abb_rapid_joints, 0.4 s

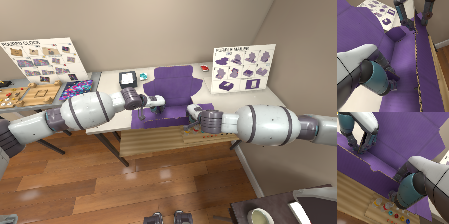R joints 67 59 -88 131 12 -70 83, 534 -162 892, 12 1 -99, 99 6 12, 3, tips 22 52 148, 29 78 151, 6 73 153. L joints 69 44 -81 108 49 -38 6, 633 17 874, 20 -6 -98, -46 87 -15, 0, tips 19 -49 152, 29 -66 155, 6 -68 155. Torso joints 541. Base. Head -4 53. Camera 137 -6 1511, 60 -4 -80, -7 -100 0
T_ROB_R: MoveAbsJ [66.8,58.8,-88.3,131.0,11.9,-70.0,83.0], vmax, fine, tool0;
T_ROB_R: g_MoveTo 2.7;
T_ROB_R: Set_thumb [21.8,52.4,148.4];
T_ROB_R: Set_index [29.5,77.8,151.5];
T_ROB_R: Set_middle [5.9,73.2,152.5];
T_ROB_L: MoveAbsJ [68.7,44.1,-81.3,107.9,49.2,-37.8,6.2], vmax, fine, tool0;
T_ROB_L: g_MoveTo 0.0;
T_ROB_L: Set_thumb [19.2,-49.1,151.9];
T_ROB_L: Set_index [29.1,-66.2,154.9];
T_ROB_L: Set_middle [6.1,-67.5,155.0];
Set_torso [540.5];
Set_base [0.0,0.0,0.0];
Set_head [-4.0,52.8];

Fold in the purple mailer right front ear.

T_ROB_R: MoveAbsJ [67.3,57.3,-88.0,130.9,13.9,-71.1,82.1], vmax, fine, tool0;
T_ROB_R: g_MoveTo 0.0;
T_ROB_R: Set_thumb [24.1,66.9,144.1];
T_ROB_R: Set_index [29.4,68.9,149.7];
T_ROB_R: Set_middle [6.4,60.5,149.2];
T_ROB_L: MoveAbsJ [68.4,44.0,-81.7,107.1,49.4,-37.0,5.6], vmax, fine, tool0;
T_ROB_L: Set_thumb [23.1,-60.8,148.3];
T_ROB_L: Set_index [28.8,-54.8,150.5];
T_ROB_L: Set_middle [6.4,-61.4,152.2];
Set_base [0.0,0.1,0.0];
